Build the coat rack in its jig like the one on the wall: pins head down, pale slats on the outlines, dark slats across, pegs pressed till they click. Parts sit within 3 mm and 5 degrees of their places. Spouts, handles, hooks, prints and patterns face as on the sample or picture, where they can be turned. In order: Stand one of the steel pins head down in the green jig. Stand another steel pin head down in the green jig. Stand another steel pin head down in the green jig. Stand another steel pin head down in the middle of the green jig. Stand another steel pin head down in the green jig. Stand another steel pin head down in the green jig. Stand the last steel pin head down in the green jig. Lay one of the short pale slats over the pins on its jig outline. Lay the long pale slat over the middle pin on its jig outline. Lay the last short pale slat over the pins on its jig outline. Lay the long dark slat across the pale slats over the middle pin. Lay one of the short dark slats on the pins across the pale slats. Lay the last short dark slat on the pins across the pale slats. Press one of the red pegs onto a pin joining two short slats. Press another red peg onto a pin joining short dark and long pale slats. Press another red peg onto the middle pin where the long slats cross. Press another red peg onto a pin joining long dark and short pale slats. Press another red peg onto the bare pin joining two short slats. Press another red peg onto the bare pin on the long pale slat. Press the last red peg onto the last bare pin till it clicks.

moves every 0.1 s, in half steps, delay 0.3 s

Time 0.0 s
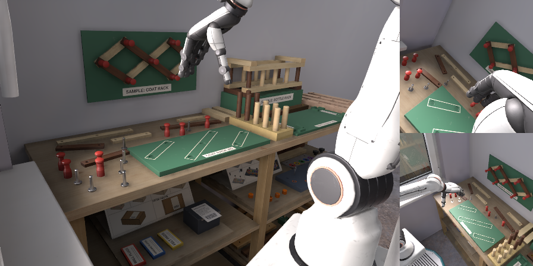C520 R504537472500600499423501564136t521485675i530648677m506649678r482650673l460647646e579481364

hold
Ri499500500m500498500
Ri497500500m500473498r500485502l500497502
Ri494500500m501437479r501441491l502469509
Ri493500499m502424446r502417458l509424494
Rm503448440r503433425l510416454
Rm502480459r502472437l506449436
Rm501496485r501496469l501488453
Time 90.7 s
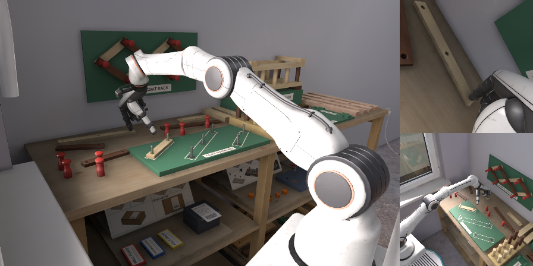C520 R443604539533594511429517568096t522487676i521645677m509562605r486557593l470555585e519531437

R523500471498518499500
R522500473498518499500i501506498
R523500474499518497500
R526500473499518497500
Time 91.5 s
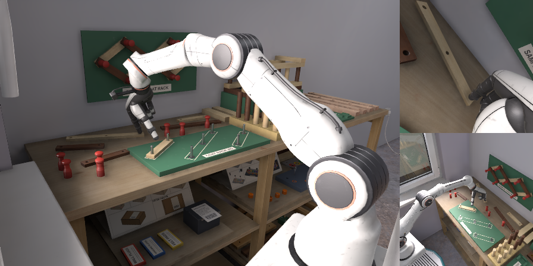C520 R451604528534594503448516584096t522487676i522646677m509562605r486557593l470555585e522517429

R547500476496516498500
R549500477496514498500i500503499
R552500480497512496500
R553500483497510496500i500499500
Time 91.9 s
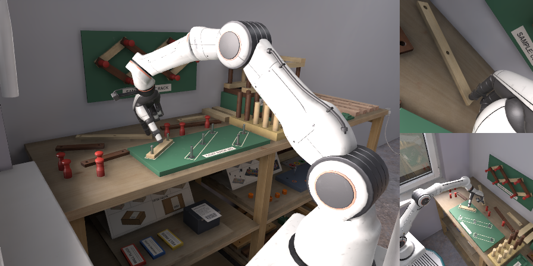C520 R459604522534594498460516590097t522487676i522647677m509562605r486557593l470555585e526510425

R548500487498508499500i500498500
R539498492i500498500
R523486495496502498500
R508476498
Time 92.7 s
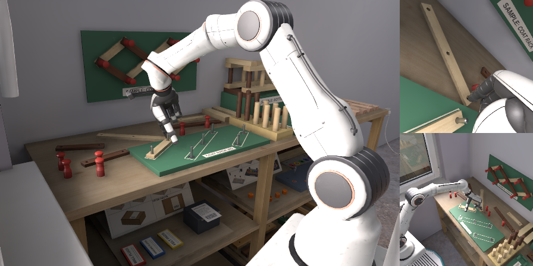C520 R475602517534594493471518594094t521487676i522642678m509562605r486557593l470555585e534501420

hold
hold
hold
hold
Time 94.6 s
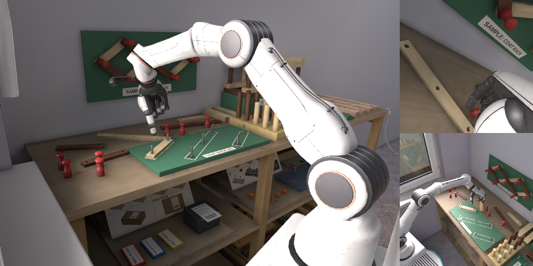C520 R456597527519598494486508599055t522513677i522616678m509562605r486557593l470555585e525512426

R463542521509516516500t501508484i501497495
R471542516508512511500t500504490i500498499
R478532511t501504492i500498500
R489518508t501504495i500498500
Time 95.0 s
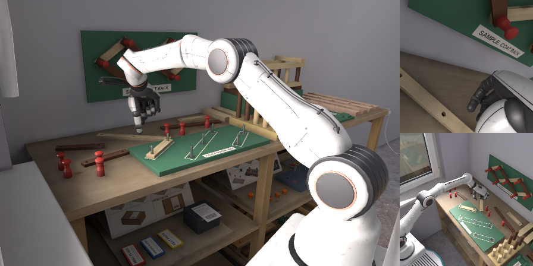C520 R444601534506600498501502600034t522526669i524599658m509562605r486557593l470555585e519522430

R498506504501500503500
R503496499t500503499
hold
R501500498t500503500
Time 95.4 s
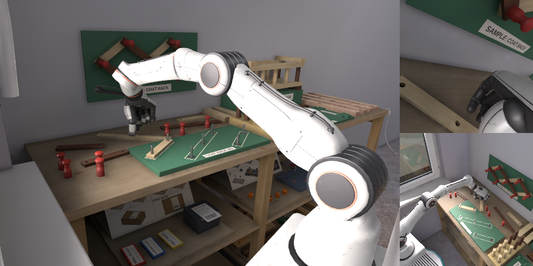C520 R438609537501600501506499600026t523532655i524596657m509562605r486557593l470555585e516529432

R501508498
R501518498
R503522499
R503522499
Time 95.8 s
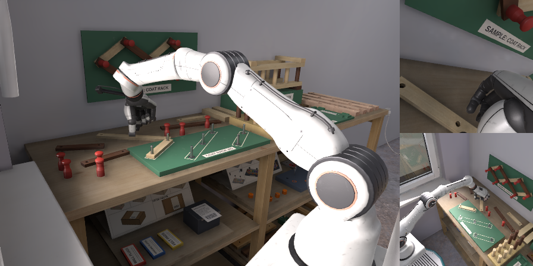C520 R438609537500600501506499600023t523535655i524596657m509562605r486557593l470555585e516528432

R503518499
R501514498
R501506498
R501502498
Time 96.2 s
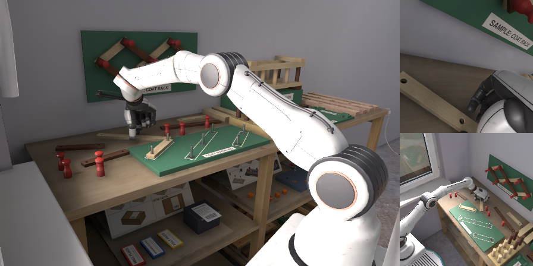C520 R439613537500600501506499600021t523537655i524596657m509562605r486557593l470555585e516529433

hold
Rt501500500
Rt501502500i500498500
Rt501504500i501496500
Rt500504500
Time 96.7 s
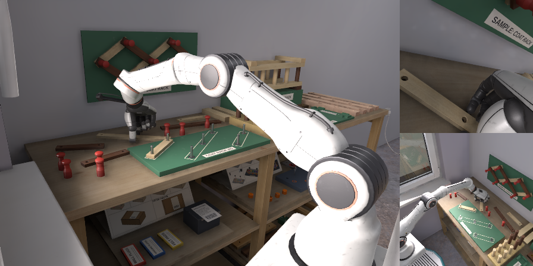C520 R439615537500600502506498600021t524537654i524596656m509562605r486557593l470555585e515529433

Rt500503500i500496500
Ri500496501
Rt500502501i500496501
Rt500501499i500498499
Rt501510495i502490495m500500497r500501497l500501497
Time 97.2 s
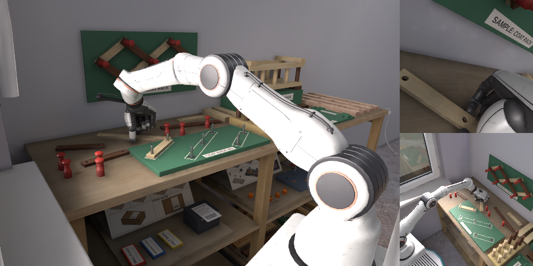C520 R438615537500600501506499600015t524541654i525592656m509562605r486557593l470555585e515530433

Rt502518492i503483491m500500495r500500496l501500496
Rt502520492i503482491r500500496l501501496
R503496499t502521492i503480491m500500495r500500496l501501496
R503484499m500500496r500500496
R505468498i504480491m500500496r500501496l500501497
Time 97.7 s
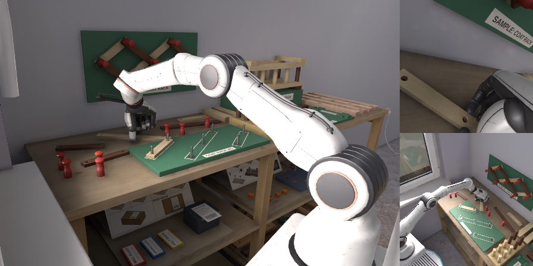C520 R438615537500600501506499600012t524542653i525589655m509562602r486557591l470556582e515530433

R521448495500494500500m500500496r500501496l500501497
R539436492500486500500m500500496r500501496l500501497
R547430489500474500500m500500496r499501496l500501497
R546440486500466500500m500501496l500501497
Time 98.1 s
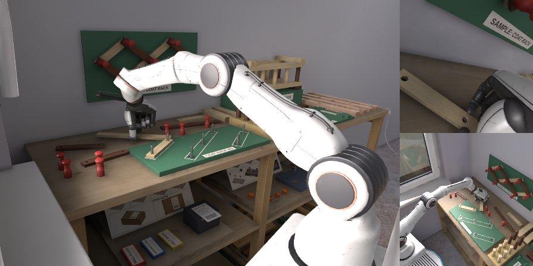C520 R439612537500600501506499600012t524543654i525589656m509562596r486557586l470557578e516528432

R545450488500464500500r499502498
R550456488500464500500
R555466487498464499500
R558478486497464501500t503521491m500501499r500502499
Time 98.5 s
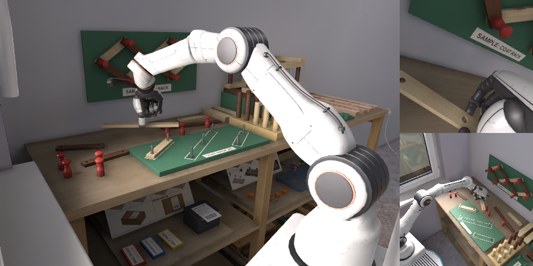C520 R447599535500600502488498599012t524543654i526589656m509563591r486558581l469559574e526512428

R560490485499464502500
R565496485499462502500
R563498484497464501500
R560498485497466501500
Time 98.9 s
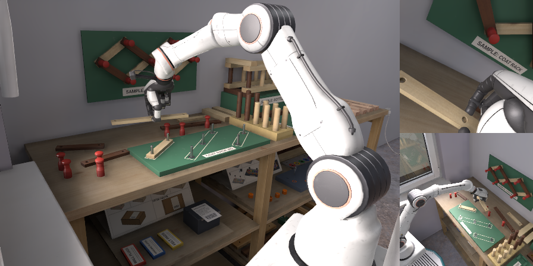C520 R459592532500600502461498592012t524543654i526589656m509564589r486560580l469559573e538501423

R560500485497464501500
R563498484497462501500
R563498484497462501500
R562498486497464501500
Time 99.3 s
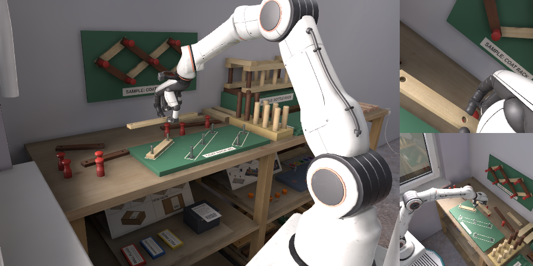C520 R472592529499600502438498578012t524543654i526589656m509564589r486561579l469559572e548495420

R563502484497462501500
R561504483497462501500
R569512483496466500500
R575522479496468500500
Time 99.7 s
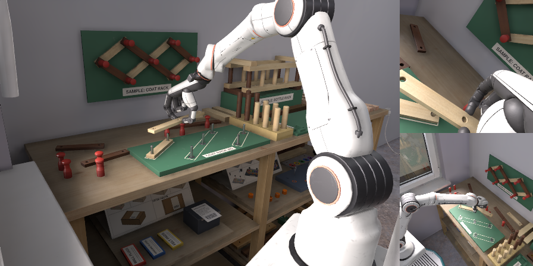C520 R485592526499600502418498558012t524543654i526589656m509564589r486561579l469559572e555493420

R564524483497478501500
R546520486
R525510491496498498500
hold
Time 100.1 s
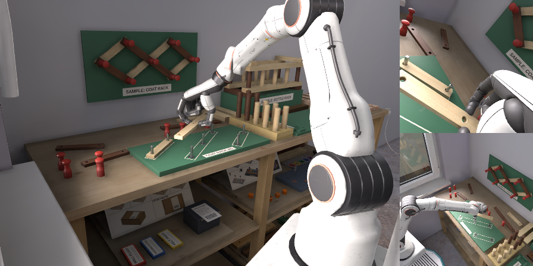C520 R500594523498600501406498534012t524543654i526589656m509564589r486561579l469559572e561493422

hold
hold
hold
R501504498500502500500
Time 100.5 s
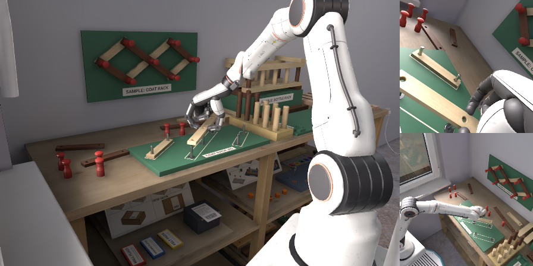C520 R507597521498600500405498530012t524543654i526589656m509564589r486561579l469559572e563493423

R501512498500506500500
R501514498
R501512498
R501512498
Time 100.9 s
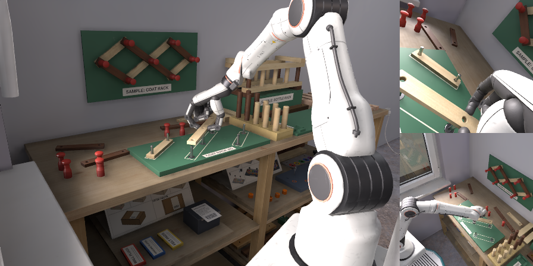C520 R507597521498600500405498531012t524543654i526589656m509564589r486561579l469559572e563493423

R501512498
hold
hold
hold
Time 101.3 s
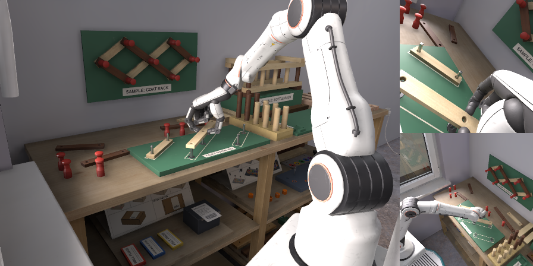C520 R507601521498600500406499533012t524543654i526589656m509564589r486561579l469559572e562494424

R501508498
R501518498
R501524498
R501524498
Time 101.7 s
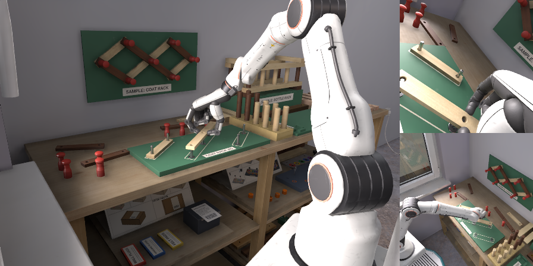C520 R507602521498600500406499533012t524543654i526589656m509564589r486561579l469559572e562494424

R501522498
R501520498
R501512498
hold
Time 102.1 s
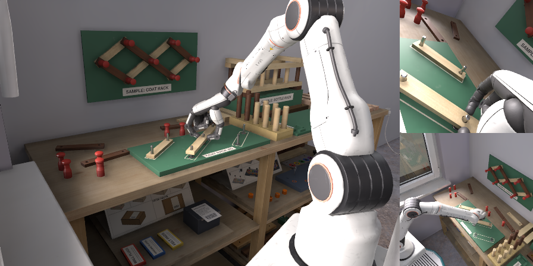C520 R507607521498600500406499533012t524543654i526589656m509564589r486561579l469559572e562495426

Rt504521491
hold
hold
hold
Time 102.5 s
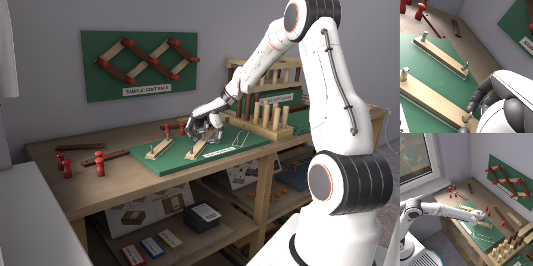C520 R507610521498600500406499533012t524543654i526589656m509564589r486561579l469559572e562496427

Rt502511496i501490496
R501500498t499500500i500499500
Rt500499500i500501500
Rt500498500i500502500
Rt500498500i500502500
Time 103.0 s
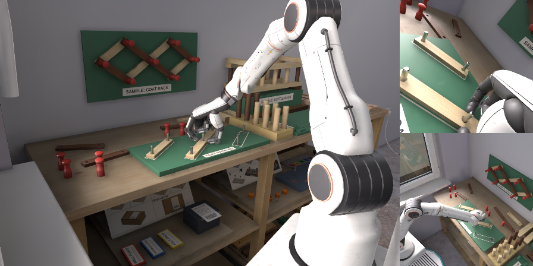C520 R507610521498600500406498533014t524541655i526589656m509564589r486561579l469559572e562496427

R499498497t500498500i500503500
R500484500t500495501i499506500m500498506r500498505l500500503
R501466503t499496500i498507500m500497510l500498505
R501442514502504501500t499498500i498503500m500497511r500496506l501496506
R499428527505506498500m499500509r500498507l501498506
R497420539506508497500t500501500m499501506r500499506
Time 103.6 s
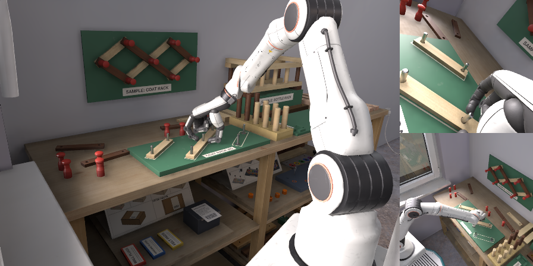C520 R507608521498600500406498533021t524537655i525595656m509563592r486559582l469559574e562496427

R496422550509512496500m500501504r500501505l500501504
R498448567509512496500r500500503l500500502
R496472582512512495500r500500503l501500502
R496492591512512495500
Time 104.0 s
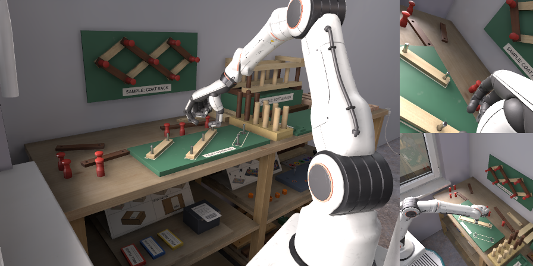C520 R506593529500600504407498538022t524536655i524597656m508562604r486557590l469556581e562494424

R496498591512512495500l501499501
R497508589511512497500
R496514582510510499500
R496516562510506499500
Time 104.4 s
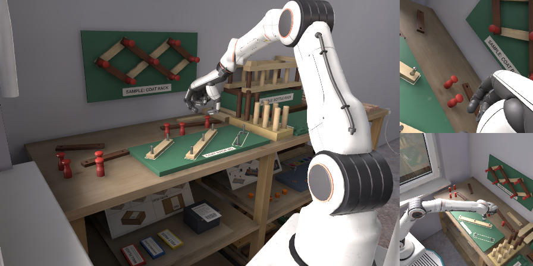C520 R505588547504599510411499546021t524537655i524597656m509562605r486557594l470556584e560499430

R499512540
R499506518
hold
R501498498502500501500
